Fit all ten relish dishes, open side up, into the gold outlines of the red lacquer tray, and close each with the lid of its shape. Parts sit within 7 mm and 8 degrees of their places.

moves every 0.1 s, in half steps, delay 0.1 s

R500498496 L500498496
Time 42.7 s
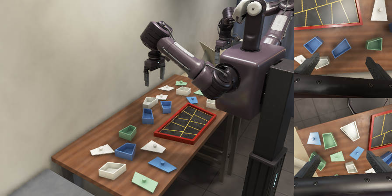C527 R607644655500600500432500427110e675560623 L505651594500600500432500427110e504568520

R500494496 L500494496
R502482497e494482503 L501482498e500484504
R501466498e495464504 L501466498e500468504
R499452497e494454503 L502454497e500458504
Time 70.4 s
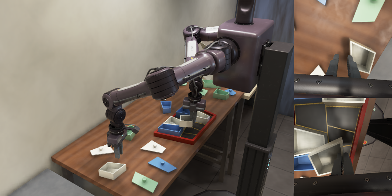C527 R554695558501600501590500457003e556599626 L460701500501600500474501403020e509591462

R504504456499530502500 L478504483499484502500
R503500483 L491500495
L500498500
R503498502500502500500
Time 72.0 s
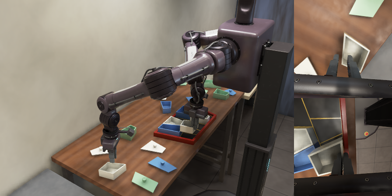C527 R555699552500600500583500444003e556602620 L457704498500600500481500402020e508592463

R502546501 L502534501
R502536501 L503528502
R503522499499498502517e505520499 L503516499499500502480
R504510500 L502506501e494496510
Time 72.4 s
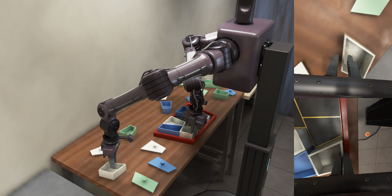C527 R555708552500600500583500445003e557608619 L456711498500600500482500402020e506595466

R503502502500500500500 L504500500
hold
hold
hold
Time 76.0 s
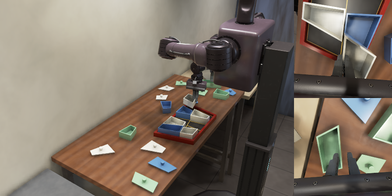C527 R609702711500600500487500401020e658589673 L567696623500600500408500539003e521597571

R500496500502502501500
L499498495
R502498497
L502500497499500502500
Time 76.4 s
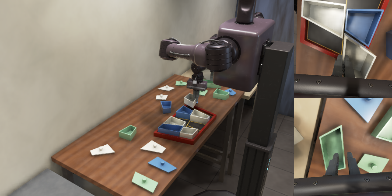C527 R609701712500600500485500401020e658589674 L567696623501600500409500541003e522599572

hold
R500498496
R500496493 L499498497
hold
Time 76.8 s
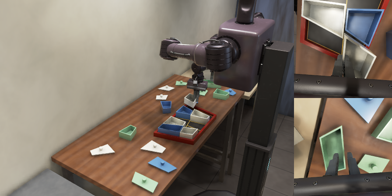C527 R609702712500600500486500401020e658589674 L567696623500600500409500541003e523599572

hold
hold
R499512497 L500516496
R498526499 L500534493
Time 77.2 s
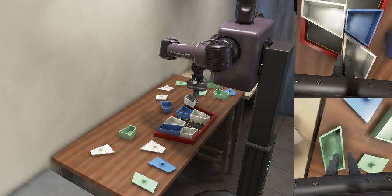C527 R609703712500600500485500401020e657590674 L567697623500600500409500541003e523600572

R498534499 L499544495
R499534497 L499544497
R500526496 L501534498
R502516497500500500480 L502522497500500500517
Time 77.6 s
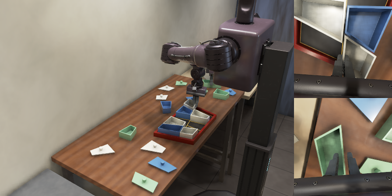C527 R609710712500600500485500401020e653591676 L567707623500600500409500541003e525605572

R502506497 L500510496
L500502496
hold
hold
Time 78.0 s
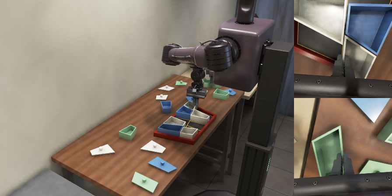C527 R609711712500600500486500401003e652592676 L567708623500600499409500541012e525606572

hold
R499494497 L499494497
R500468496 L499470497
R500442493500498500500 L499448497502502501500
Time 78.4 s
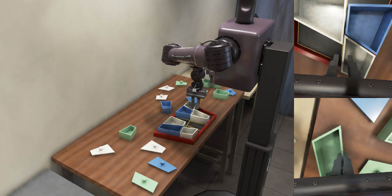C527 R609709712500600500485500401003e654591675 L567706623500600499409500541020e524604572

R497432477500486500500 L493456496502506501500
R490436457500470500500 L485478494500512500500
R482452430500450500500 L472492496500520500500
R477472408500434500500 L463498497500526500500
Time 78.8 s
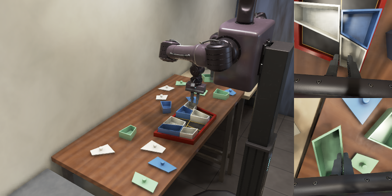C527 R607697706500600500502500400003e661589672 L564699623500600500412500547020e522601571

R473486399500428500500 L455498497500530500500
R471496398500426500500 L455498497500530500500
R473498399500426500500 L457498498501530498500
R474498397500426500500 L458500497500530500500
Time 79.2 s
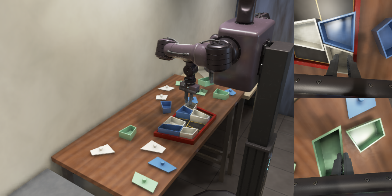C527 R601694684500600500556500417003e665589670 L555699623500600500425500566020e518598568

R474498397500428500500 L460500498500530500500
R474498397500428500500 L458498497500530500500
R474500397498426499500 L456498496500530500500
R474500397498426499500e440502528 L458498497500530500500
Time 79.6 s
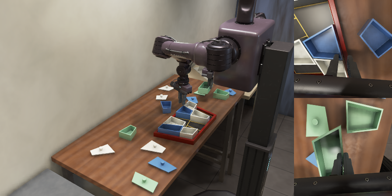C527 R595694661500600501592500460003e660590673 L545700623500600500442500582020e514594566

R474498397500428500500e427502527 L457498498502528501500
R472496401500428500500e413506526 L458498497500528500500
R474500397500426500500e398512522 L456500496500530500500
R475500398499428502500e387512512 L458502497500530500500
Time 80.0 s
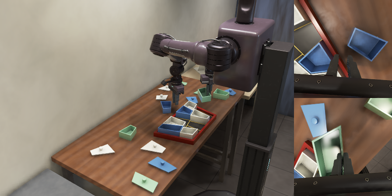C527 R589694639500600500599500517003e643591678 L535699623500600500462500593020e512591564

R475500403499432502500e382514501 L461502496500528500500
R476502413500436500500 L466504499502526501500
R483504433500454500500 L474506497502518501500
R491502460500474500500 L486504497500510500500
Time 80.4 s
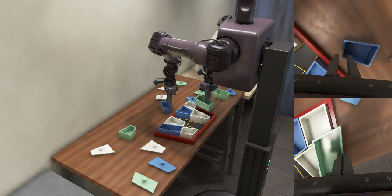C527 R583695619500600500578500563003e617595679 L527701623500600500483500598020e511589563

R498500480498488499500 L495500497500506500500
hold
hold
hold
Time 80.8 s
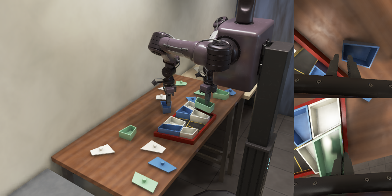C527 R583696616500600500572500569003e610596677 L526701623500600500486500599020e511589563

hold
hold
R499498497 L500500496
R499498497 L499500495
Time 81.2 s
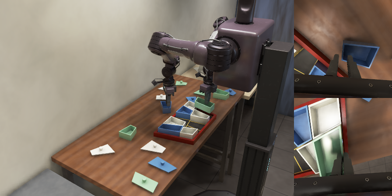C527 R582696616500600500572500569003e610596677 L525701623500600500486500599020e511589563

R499498497 L499500495
hold
L500498496
hold
R499502497 L501500498
R502516497 L502512497
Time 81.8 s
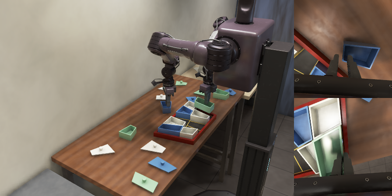C527 R582696616500600500572500569003e609596677 L525701622500600500486500599020e510589562

R505532496502498501500 L504526498500498500500
R505544496 L503534499
R502546497 L501536498
R499536497 L500528496e504534500
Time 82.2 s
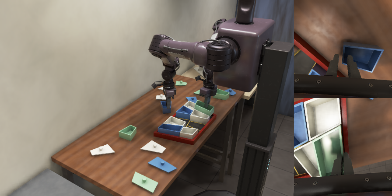C527 R583702615500600500572500570003e609600676 L525707622500600500485500599020e512593563

R499522497500500500517 L500518496500500500480e502528497
R500510496
L501500498
hold
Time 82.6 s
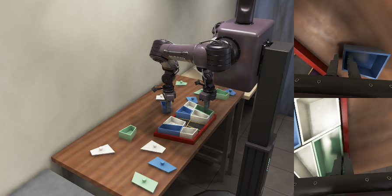C527 R582708615500600500572500570003e608604676 L525711622500600500485500599014e512598563

hold
hold
R501494498 L499494497
R501470498 L499470497
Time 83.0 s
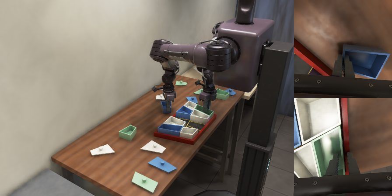C527 R583708615500600500572500570020e608604676 L526711622500600500485500599003e512598563

R500448500500502500500 L502444497502504501500
R506456513500512500500 L507432488502516501500
R517476531500522500500e551472515 L516436477500532500500
R526490554500538500500e587474517 L527454465498556499500
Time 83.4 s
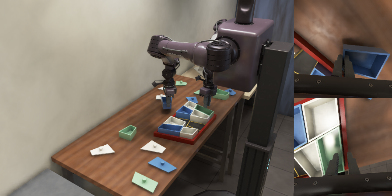C527 R583700618500600500576500565020e615598678 L526700621500600501494499600003e508588560

R536498574500550500500e616476511 L534472457498574499500
R545500579500554500500 L538486453500580500500
R547500575500556500500e630488487 L539494451500582500500
R553500572500556500500 L536498449500584500500
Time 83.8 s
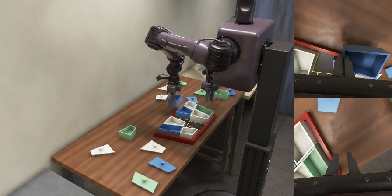C527 R590699632500600500593500537020e636594679 L533694613500600500542500591003e507580559

R556498571503556499500 L535500451501584498500
R560498569503556499500 L535500451501582498500e514468508
R564498565500556500500 L535498451500582500500e516466509
R570500563500558500500 L539498451500582500500e518476513
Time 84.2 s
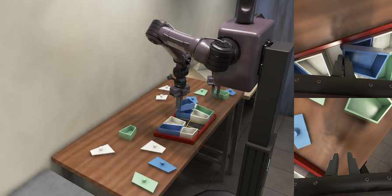C527 R603699649500600500600500494020e662591672 L541694603500600500588500547003e509573559

R574502561500556500500 L538500453500582500500e515482511
R573504553500552500500 L536502454500578500500e497506498
R568506546501548498500 L531504458501572498500e484524488
R551504532501536498500 L521504468501552498500e493516496
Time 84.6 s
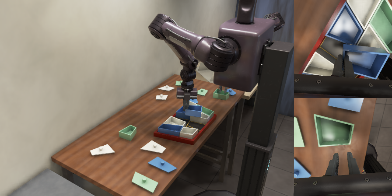C527 R619700663499600499588500453020e680587659 L550695592500600500599500486003e511570560

R531504518503520499500 L512504479500530500500
R515502506502510501500 L508502491498514499500
R504500500500502500500 L502500497500504500500
hold
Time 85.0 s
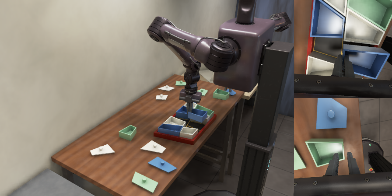C527 R627701668500600500577500436020e685586654 L553696588500600500591500459003e510572560

L499498497500500500500
R500498496
hold
hold
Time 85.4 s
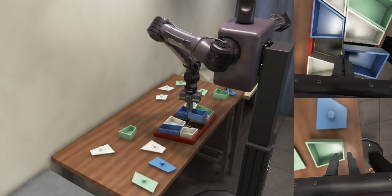C527 R627701668500600500578500437020e684586654 L553696588500600500591500459003e510572560

hold
R504498498 L503500499
hold
hold
R499498497 L500498496
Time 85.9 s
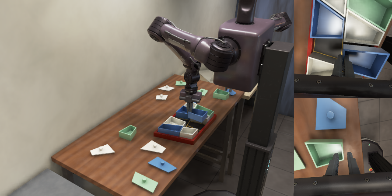C527 R627701668500600500578500437020e685586654 L553696588500600500591500459003e510572560

hold
R499506497 L499508497e497514501
R499520497500502500500 L499526497500502500500e491536499
R499530497 L499540497e488554498
R501536498 L499546497e484564491
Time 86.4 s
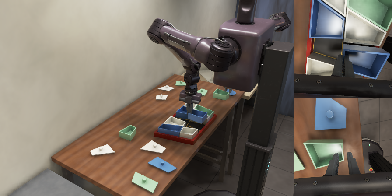C527 R627704668500600500577500436020e683586655 L553698588500600500591500459003e509575560

R499532497e472500528 L500542496e491562492
R499522497 L502530497e492542493
R502512497502500501480 L502516497502500501517e496526495
L502506497e498510499
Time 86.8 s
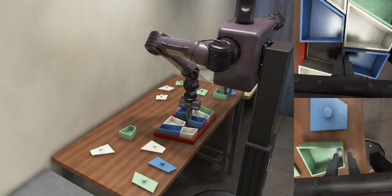C527 R627711668500600500577500436020e678587660 L553708588500600500591500459003e506589558

R502498497500500500500
hold
hold
hold
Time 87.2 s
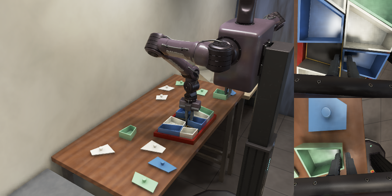C527 R627711668500600500577500436004e678587660 L553708588500600500591500458020e506589558

R499482497 L499482497
R499456497 L501454498
R493438492500492500500 L496450495500496500500
R480434479500478500500 L483468490500490500500
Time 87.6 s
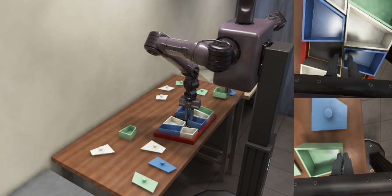C527 R627707668500600500577500436003e681586658 L553704588500600500591500458020e506586557

R459444467500458500500 L465486489500484500500
R436462452500438500500 L445496487500476500500
R422480444500426500500 L436500487500470500500
R420492443500422500500 L435500486500468500500e468508443
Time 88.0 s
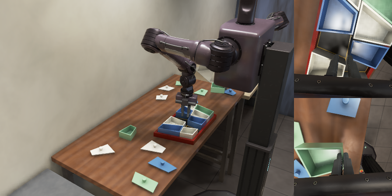C527 R618695661500600500593500463003e680585658 L545699586500600500595500470020e501582550

R423498442500422500500 L437498485500468500500e469518438
R424498440500422500500 L438498483500468500500e477508448
R422498439500422500500 L436500484500468500500e480510450
R421498441501422503500 L436500484500468500500e480522442
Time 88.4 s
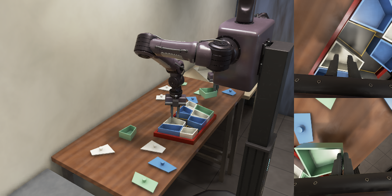C527 R598695647500600500595500531003e655592675 L529699583500600500600500498020e494584534

R421498441501422503500e376520531 L436500484500468500500
R424498440500424500500e368514521 L436500484500468500500
R421498441500424500500 L435498486502470501500
R422498439500422500500 L437498485502470501500
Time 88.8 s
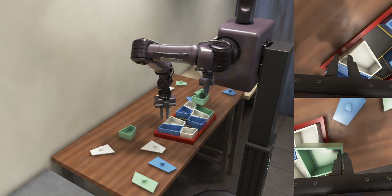C527 R582694636500600500566500575003e634595679 L516700580501600500598499520020e492586526

R424498440499422502500 L437498485499468502500
R424498440499422502500 L437498485499468502500
R422498439500422500500 L437498485500468500500
R421498441500422500500e392494459 L437498485500468500500
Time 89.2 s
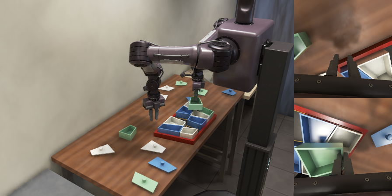C527 R564694623500600500511500599003e607598676 L501700577500600500590500543020e490586518

R421498441499422502500 L436500484500470500500
R424498443499422502500 L437500485500470500500
R428500445500424500500 L441502487500470500500
R431502447500428500500 L444504489499470502500
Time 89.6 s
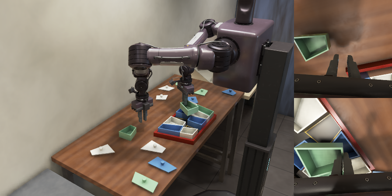C527 R544694608500600500446500584003e580597662 L485700574501600500575500566020e490587513

R444504457499442502500 L453506489501476503500
R463504472499462502500 L472504493502484501500
R483502486499478502500 L488502498500492500500
R498498496
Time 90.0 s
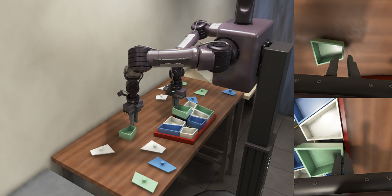C527 R533696600500600500419500559003e572596655 L476701572500600500564500577020e490589512

R503498502 L503498502
hold
hold
hold
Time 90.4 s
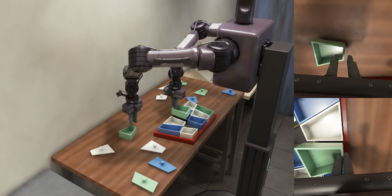C527 R533696600500600499417500556003e572596654 L475701572500600500564500577020e490589512

hold
R503498502
L503498502
hold
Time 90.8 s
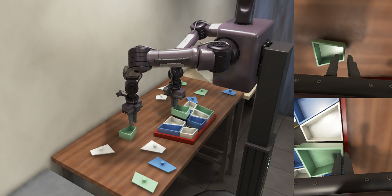C527 R533696599500600500417500556003e572596654 L475701572500600500564500577020e490589512

hold
hold
R503518502 L504512500
R505536503 L506526501500498500500
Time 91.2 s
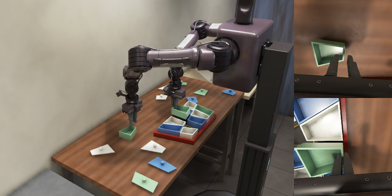C527 R533697600500600500417500556003e572597654 L475703572500600500563500577020e490590513

R503544502 L505534503
R503544502 L502534501
R503536499 L503528499
R503524499500498500517 L503516499499500502480
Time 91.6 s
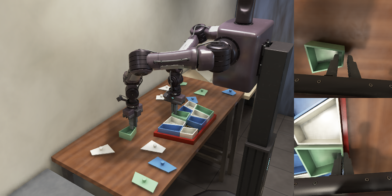C527 R533707600500600499417500556003e572602653 L475710572501600500563500578020e491594515

R502510501 L504506500
R504502500500500500500 L503500499502500501500
hold
hold
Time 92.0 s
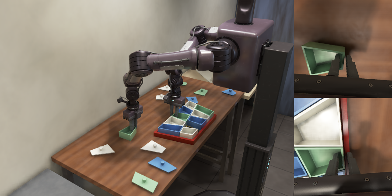C527 R533709600500600500417500555020e571603652 L476711572500600500563500578007e491595516

R502498501
R502494501 L503494502
R502468501 L503470502e498482503
R505446503500502500516 L507442500500502500500e496462495
